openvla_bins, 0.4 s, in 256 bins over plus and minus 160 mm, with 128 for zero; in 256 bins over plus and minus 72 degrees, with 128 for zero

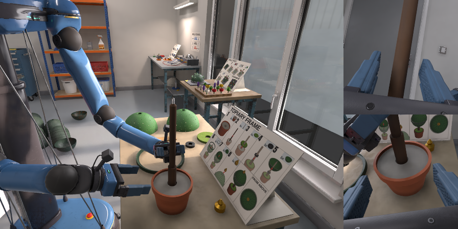R -102 207 635, 81 18 55, 48 34 -81, 94. L 2 120 660, 21 -16 -96, -97 8 -22, 60. Base. Camera 595, 1 -92 -39

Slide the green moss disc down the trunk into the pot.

128 128 128 128 128 128 255 123 112 152 129 128 128 162 128 128 128
